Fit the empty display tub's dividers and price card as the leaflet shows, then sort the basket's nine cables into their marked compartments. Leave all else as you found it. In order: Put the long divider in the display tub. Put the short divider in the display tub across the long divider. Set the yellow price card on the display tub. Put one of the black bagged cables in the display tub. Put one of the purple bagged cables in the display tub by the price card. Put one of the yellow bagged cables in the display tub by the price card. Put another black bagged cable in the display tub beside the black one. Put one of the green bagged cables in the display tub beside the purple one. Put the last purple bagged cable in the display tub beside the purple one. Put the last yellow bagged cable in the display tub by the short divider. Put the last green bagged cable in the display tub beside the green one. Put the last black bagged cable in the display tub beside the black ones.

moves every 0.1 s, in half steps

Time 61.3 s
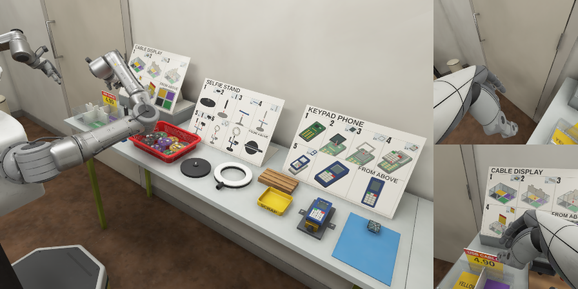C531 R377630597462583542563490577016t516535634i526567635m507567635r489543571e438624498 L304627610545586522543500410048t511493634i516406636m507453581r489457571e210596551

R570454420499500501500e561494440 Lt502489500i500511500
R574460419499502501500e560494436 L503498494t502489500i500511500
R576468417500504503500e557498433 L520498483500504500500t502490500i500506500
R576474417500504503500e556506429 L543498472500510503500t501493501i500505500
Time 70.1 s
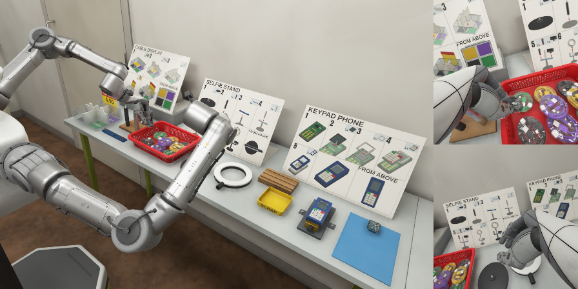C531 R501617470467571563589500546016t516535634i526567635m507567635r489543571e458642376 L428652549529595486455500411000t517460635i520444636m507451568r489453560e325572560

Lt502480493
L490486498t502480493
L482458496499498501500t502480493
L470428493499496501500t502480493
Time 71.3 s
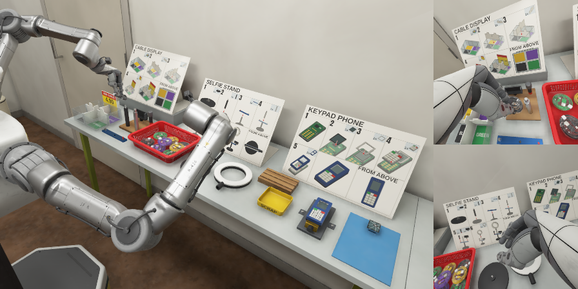C531 R500616470467571563589500546016t516535634i526567635m507567635r489543571e458642376 L394623561521597493481497402000t517460635i520444636m507451568r489453560e297557559

L399502563500472514500t502479492
L399508560501472513500t502480493
L398516558503472514500t502480493
L399526554503474514500t502480493e450508509
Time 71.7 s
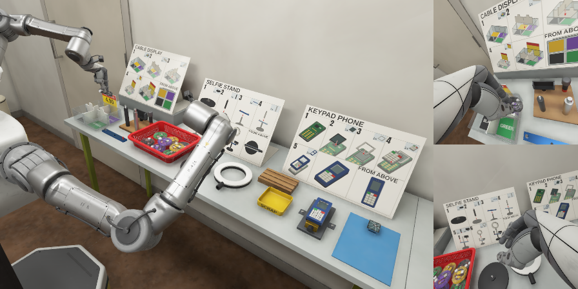C531 R500616470467571563589500546016t516535634i526567635m507567635r489543571e458642376 L377625571515599496498497400000t517460635i520443636m507451568r489453560e283557561

L399538551500474514500t502480493e453510509
L400546547501474513500t502480493e456514512
L402550546501474513500t502480493e459518515
L403554544501476513500t502479493e460522514
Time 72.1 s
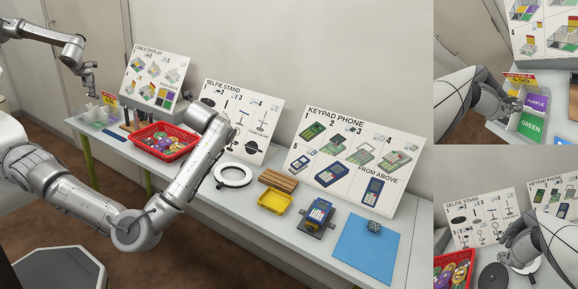C531 R500616470467571563589500546016t516535634i526567635m507567635r489543571e458642376 L354635582507600499518498402000t517460635i520444636m507451568r489453560e272560564

L403556544501476513500t503479493e460524514
L413566537501478510500t503479493e472526517
L437582528501484507500t503479492e494528523
L462596515500490506500t503479492e517530528
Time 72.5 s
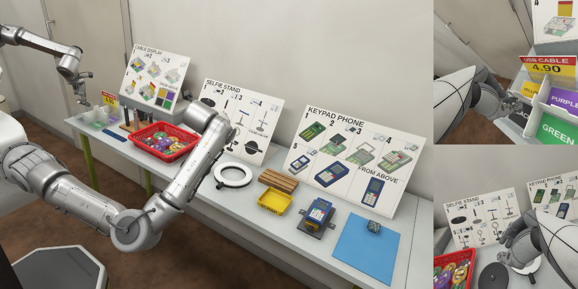C531 R500616470467571563589500546016t516535634i526567635m507567635r489543571e458642376 L339650589501600500531499405000t517461635i520444636m507451568r489453560e266565567

L483594505t503479492e531530529
L494580500t503479492e535526524
L497560500t503479493
L497534500t503479493
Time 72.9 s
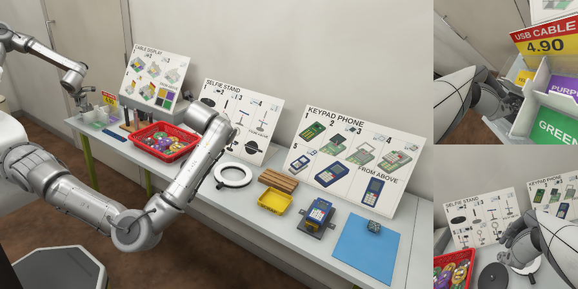C531 R501617470467571563589500546016t516535634i526567635m507567635r489543571e458642376 L338666590500600500532500405000t517461635i520444636m507451568r489453560e271571572

L497514500t503479493
Lt503479492
Lt503479492
Lt503479492
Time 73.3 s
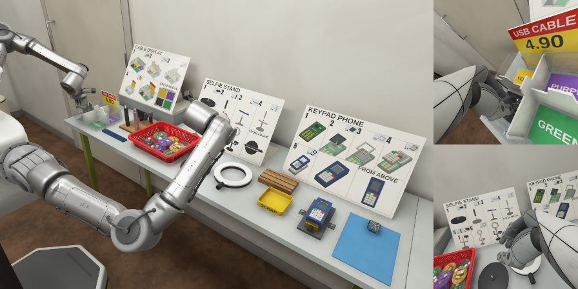C531 R500616470467571563589500546016t516535634i526567635m507567635r489543571e458642376 L338667590500600500532500405000t517461635i520445636m507451568r489453560e272571573

Lt502481493i501517493m500500501r500501501
L497496500t501490496i499506497m500501505r500502504
Lt499502499i497491500m500502508r500503507
Lt499507499i498485500m500500507r500501506
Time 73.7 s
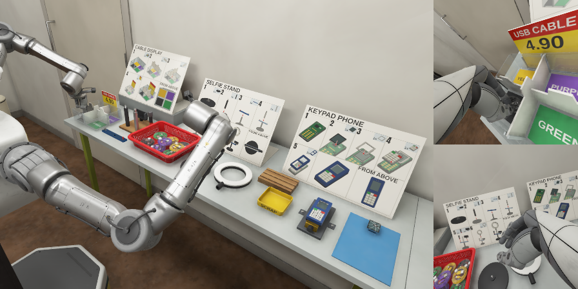C531 R500616470467571563589500546016t516535634i526567635m507567635r489543571e458642376 L338666590500600500532500405000t517461634i518443635m507453572r489455564e272571573

Lt498509500i498485500m500499505r500501506
Li499491500m500499503r500501505
Lt500502500i500498500m500500502
Li500501500m500500502
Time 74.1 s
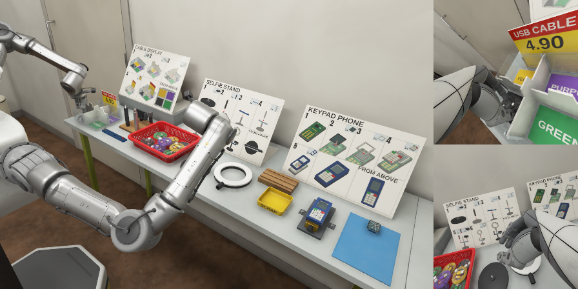C531 R500616470467571563589500546016t516535634i526567635m507567635r489543571e458642376 L338666590500600500532500405012t515469634i517429635m507452578r489457571e272571573

Lm500501501
L497500497m500501501
Lm500501501
hold
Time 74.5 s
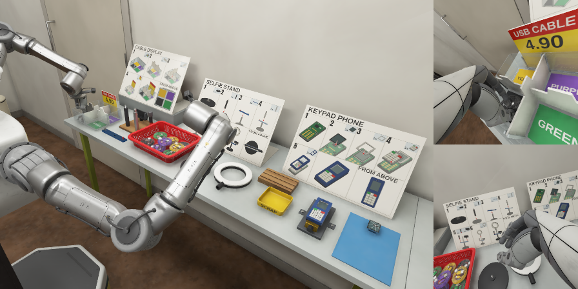C531 R500616470467571563589500546016t516535634i526567635m507567635r489543571e458642376 L338666590500600500532500405011t515469634i516430636m507453580r489457571e272571573

hold
L497468500t500503500i500497500
L499434499t499506500i500494500
L504406496t499506500i500493500
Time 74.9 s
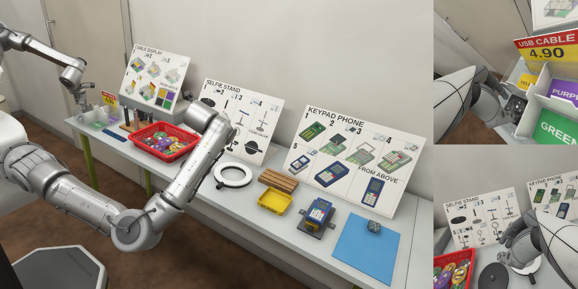C531 R500616470467571563589500546016t516535634i526567635m507567635r489543571e458642376 L338658590500600500532500405017t515473634i517426635m507453580r489457571e269569571

L514402489500502497500e483466472
L548428472502506490500e517468478
L580462456502510484500e550476488
L597484447503512483500e569482494
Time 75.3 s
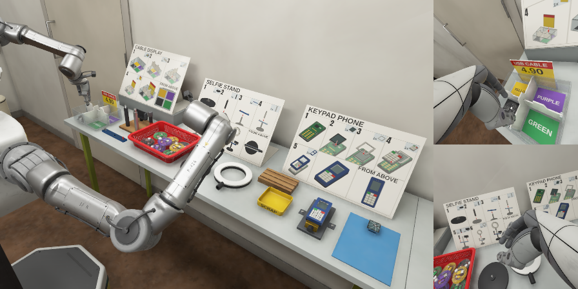C531 R500617470467571563589500546016t516535634i526567635m507567635r489543571e458642376 L350645583508600501527498404021t514475634i517423636m507453580r489457571e271563566

L598486446502512482500e572486494
L597486442502514482500e571488492
L594488442500514480500e571490489
L594492439502512479500e572492485
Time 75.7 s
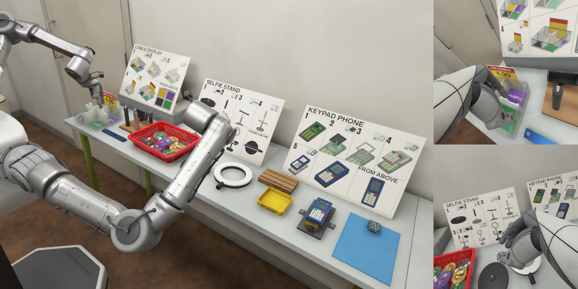C531 R500616470467571563589500546016t516535634i526567635m507567635r489543571e458642376 L369643573518598501519497402021t514475634i517423636m507453580r489457571e286560564

L594494436502512479500e574494484
L591496433502514479500e575496482
L588498430500514480500e575496480
L587500429500512480500
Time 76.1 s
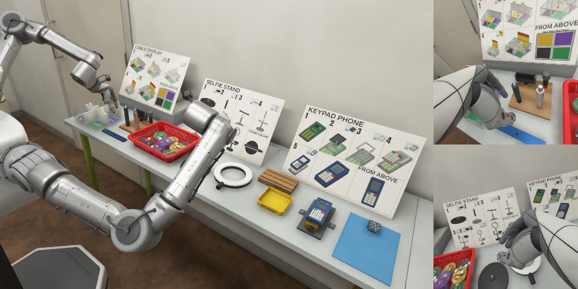C531 R500616470467571563589500546016t516535634i526567635m507567635r489543571e458641376 L391642557532595499508496400021t514475634i517423636m507453580r489457571e301558560

L588502430502512479500
L590506435502514479500
L593510437503514480500e581512468
L597516447503512480500e584518468
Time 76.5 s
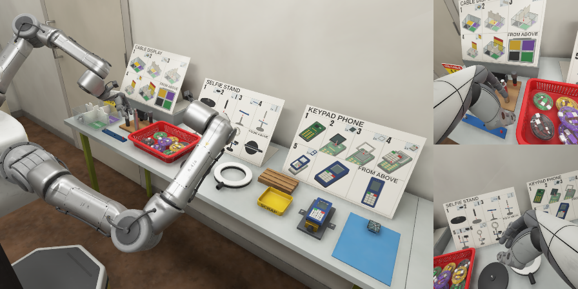C531 R500617470467571563589500546016t516535634i526567635m507567635r489543571e458642376 L411643544544590498499498400021t514475634i517423636m507453580r489457571e317559554

L599524456502512482500e584530471
L601536466500512480500e582542478
L598540474502510482500e579548481
L585536481502510484500e568546484
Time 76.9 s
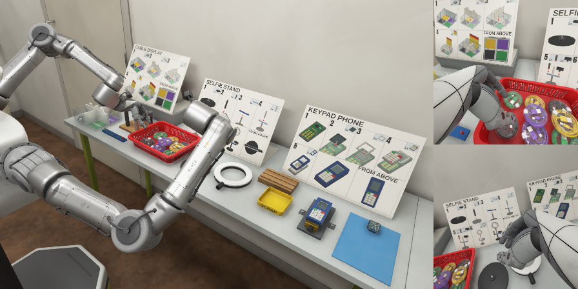C531 R501617470467571563589500546016t516535634i526567635m507567635r489543571e458641376 L432650537554584495491499400021t514475634i517423636m507453580r489457571e334566548

L567528485502508487500e554538486
L535516493e531524492
L511504497500502494500
hold
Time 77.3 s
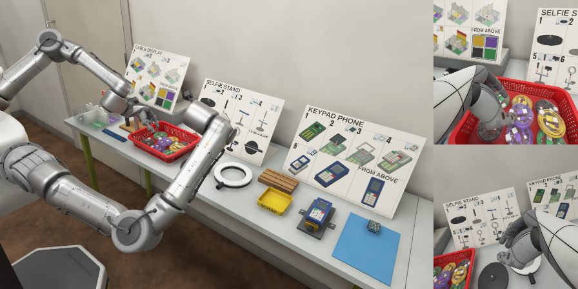C531 R500617470467571563589500546016t516535634i526567635m507567635r489543571e458642376 L440653535557582493488500401021t514475634i517423636m507453580r489457571e340571546

L496498501
hold
hold
L514514495
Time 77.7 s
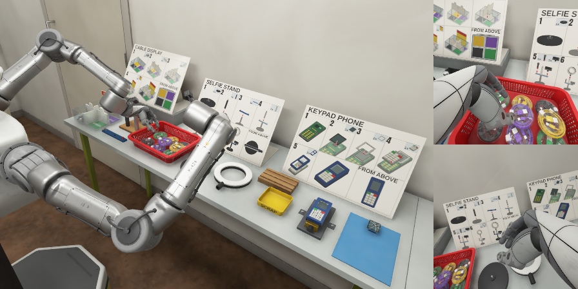C531 R501617470467571563589500546016t516535634i526567635m507567635r489543571e458642376 L440653536557582493488500401021t514475634i517423636m507453580r489457571e340571547

L533532488
L545552484
L545560484
L528556489
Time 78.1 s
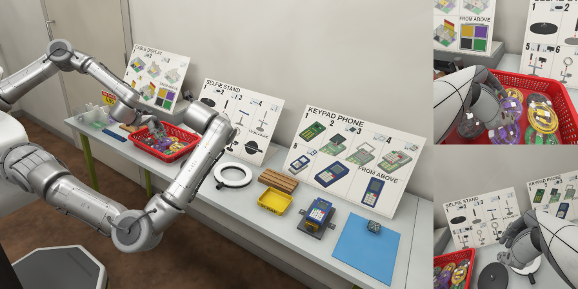C531 R501617470467571563589500546016t516535634i526567635m507567635r489543571e458642376 L449665532557582493488500401021t514475634i517423636m507453580r489457571e349579543

L509542494
L497522500
hold
Lt500501500
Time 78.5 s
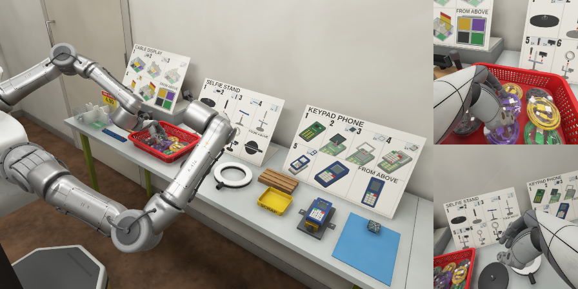C531 R500616470467571563589500546016t516535634i526567635m507567635r489543571e458641376 L450669532557582493488500401021t514475634i517423635m507453580r489457571e352583543

L499500499i499500500
Lt500498500i499501500
Lt501496500i500505500
hold
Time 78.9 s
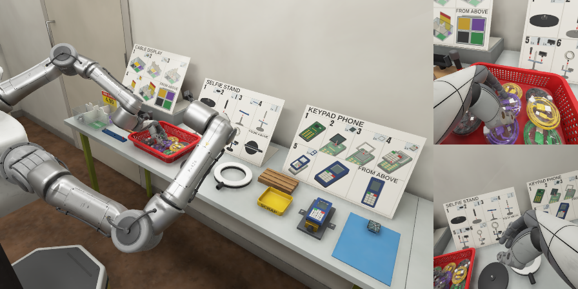C531 R500616470467571563589500546016t516535634i526567635m507567635r489543571e458642376 L450669532557582493488500401018t515473634i516425636m507453580r489457571e352583543

Lt501496500i500505500
Lt501496500i500506500
Li500506500
Lt501496500i501507500
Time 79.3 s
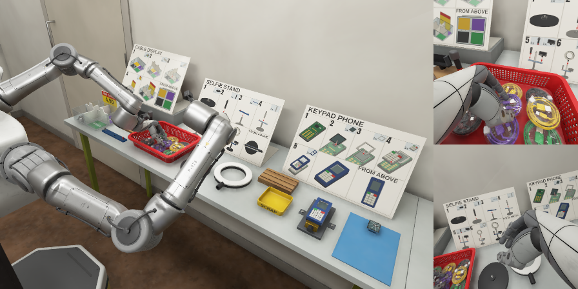C531 R500616470467571563589500546016t516535634i526567635m507567635r489543571e458642376 L450669532557582493488500401013t515470634i516430636m507453580r489457571e352583543

Lt501496500i501508499
Lt501495500i501508499
Lt501495500i501507499
Lt501494500i500506500
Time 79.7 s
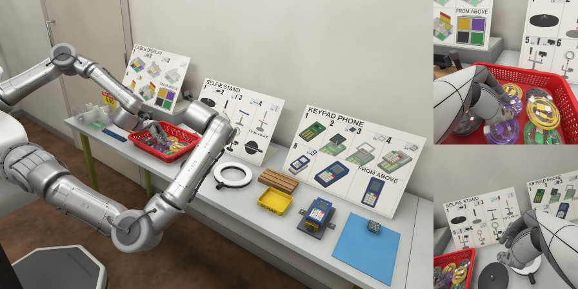C531 R500616470467571563589500546016t516535634i526567635m507567635r489543571e458641376 L450669532557582493488500401006t516467635i517437636m507453580r489457571e352583543

Lt501494500i500506500
Lt501493500i500507500
Lt501493500i501508499
Lt501492499i501509498
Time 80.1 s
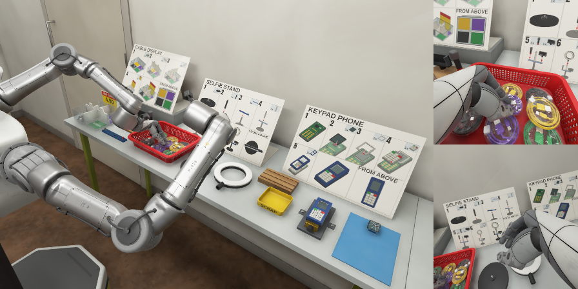C531 R500616470467571563589500546016t516535634i526567635m507567635r489543571e458641376 L450669532557582493488500401000t516462636i517441636m507453580r489457571e352583543

Lt501491499i501508498
Lt501495498i501503499
Lt502488496i502509497m500500499r500500499
Lt502482494i503517494m500500497r500500497
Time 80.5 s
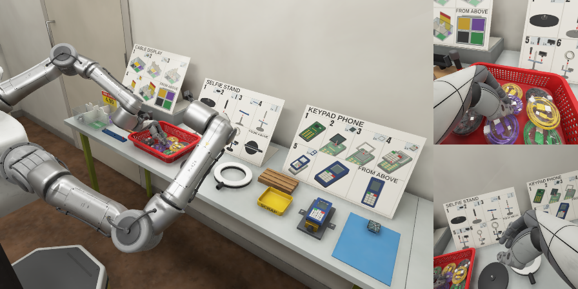C531 R500616470467571563589500546016t516535634i526567635m507567635r489543571e458641376 L450669532557582493488500401000t517460635i518443636m507453579r489457571e352583543

Lt502478492i503521491m500500496
Lt502479492r500500497
Lt503477492m500500497r500500497
L497496500t503476492i502520491m500500497r500500497
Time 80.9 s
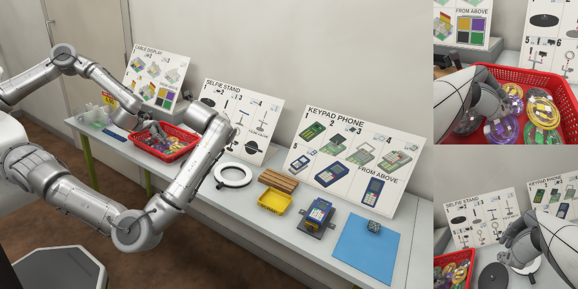C531 R500616470467571563589500546016t516535634i526567635m507567635r489543571e458641376 L450669532557582493488500401000t517460635i520443636m507453575r489457567e352583543

L497480500t503477492m500500497r500500497
L494458500t503478492m500500497r500499497
L482438504t503477492m500500497r500499497
L465430510t503477492m500500497r500499497
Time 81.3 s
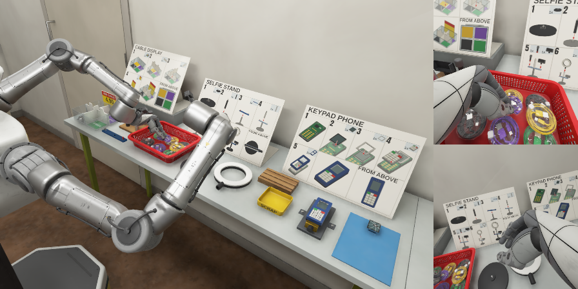C531 R501617470467571563589500546016t516535634i526567635m507567635r489543571e458642376 L449662533558582493488500401000t517460635i518443636m507453571r489456563e349579543

L452442514t503477492m500499497r500499498
L449464516t503477492e460466514
L466484511t503477492m500499498r500498499e479480507
L486494503t503477492e494496503
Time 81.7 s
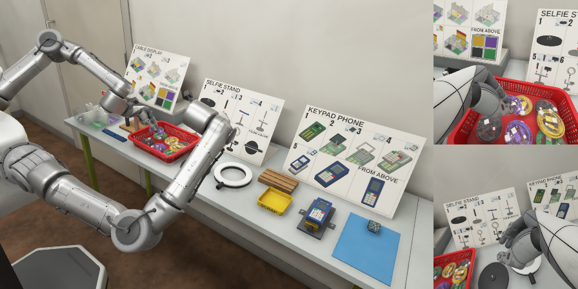C531 R500616470467571563589500546016t516535634i526567635m507567635r489543571e458642376 L440653535558581493488500401000t517460635i518443636m507452568r489454561e341571546

Lt503477492
Lt503477492
Lt503477492
Lt503477492
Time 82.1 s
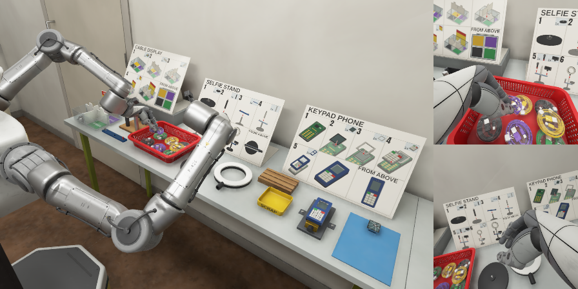C531 R500616470467571563589500546016t516535634i526567635m507567635r489543571e458642376 L440654535557582493488500401000t517460636i518443636m507452567r489453561e341571546

L494496500500498500500t503477492
L473488501500496503500t503477492
L446478502499492507500t503477492
L419466503497488511500t503477492
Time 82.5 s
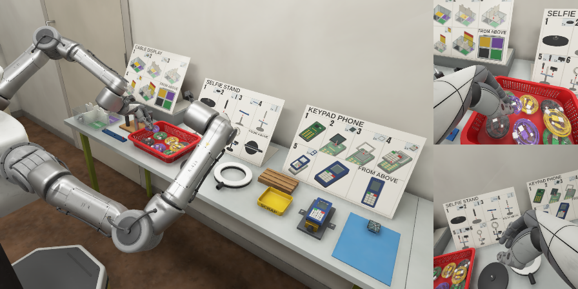C531 R501617470467571563589500546016t516535634i526567635m507567635r489543571e458642376 L433651536555583495492499400000t517460636i518444636m507452567r489453561e337569547

L402460506497484517500t503477492
L395460510497484520500t503477492
L395466519496482521500t503477492
L396474531496480521500t503477492e438472516
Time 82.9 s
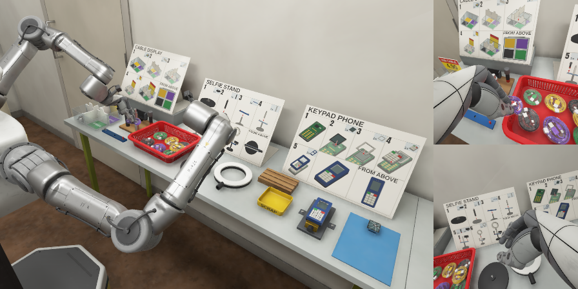C531 R500616470467571563589500546016t516535634i526567635m507567635r489543571e458642376 L412644539545589499505496400000t516461636i518444636m507452567r489453561e325560550

L398480544494480523500t503476492e440480519
L403488555495480524500t503476492e443490525
L407494563495478524500t503476492e446498528
L409498567495478524500t503476492e449504528
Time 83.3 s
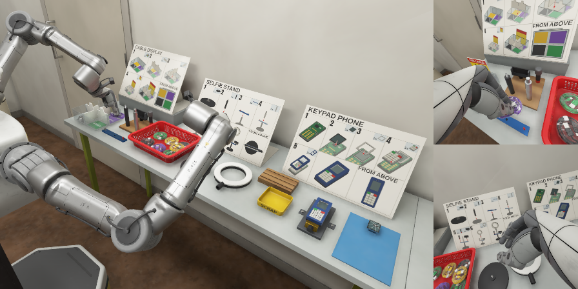C531 R500616470467571563589500546016t516535634i526567635m507567635r489543571e458642376 L392642550531595501520495402000t516461636i518444636m507452567r489453561e311557555

L412498570495478524500t503476491e449506528
L414498575495478524500t503476491e453508526
L421500580495478524500t503476491
L437502590497480523500t503476492
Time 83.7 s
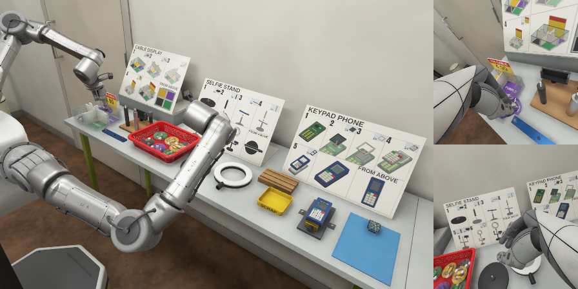C531 R500616470467571563589500546016t516535634i526567635m507567635r489543571e458642376 L377642564517599502534496406000t516461636i518445636m507452567r489453561e300558560

L451506601497482520500t503476492
L468510610497482520500t503476492
L480516609497484517500t503476492
L489542583500490511500t503476491e524534521
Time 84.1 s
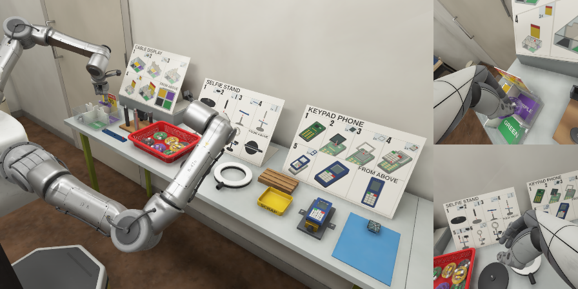C531 R501616470467571563589500546016t516535634i526567635m507567635r489543571e458642376 L369645588502600499546498411000t516461636i518445636m507452567r489453561e298564566

L494572554501494507500t503476491e532538522
L495586524t503476491e534540520
L497582508t503476492e529538519
L497566500t503476492
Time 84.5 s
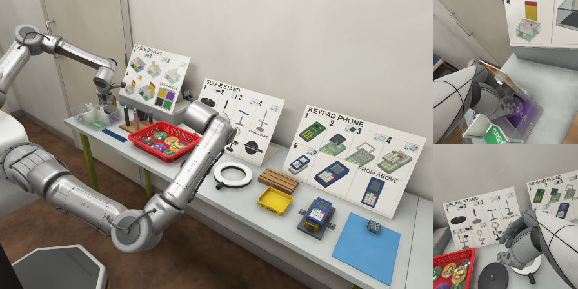C531 R501617470467571563589500546016t516535634i526567635m507567635r489543571e458642376 L369662593500600500548500412000t517461636i518444636m507452567r489453561e303572570

L496546499t503477492
L496524499t503477491
Lt503477491
Lt503477491
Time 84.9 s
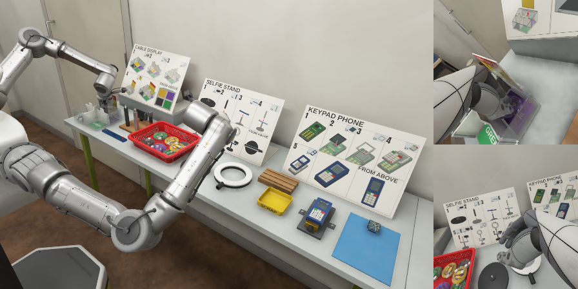C531 R500616470467571563589500546016t516535634i526567635m507567635r489543571e458642376 L368667593500600500548500412000t517461636i518444636m507452567r489453561e305575572

Lt503477492
Lt503477492
Lt502482494i503515494m500500502r500501501
L497496500t500495497i500501498m500501506r500502505
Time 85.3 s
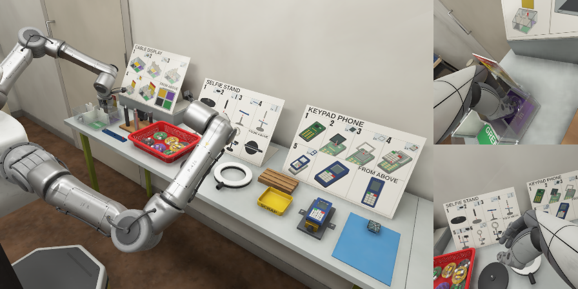C531 R500616470467571563589500546016t516535634i526567635m507567635r489543571e458642376 L368667593500600500548500412000t517461636i518444636m507452568r489454561e305575572

Lt499506499i499489500m499501511r500503510
L499496499t499509499i498487500
Lt498510500i498487500m500502504r500501505
Lt499505500i499494500m500500502r500500502
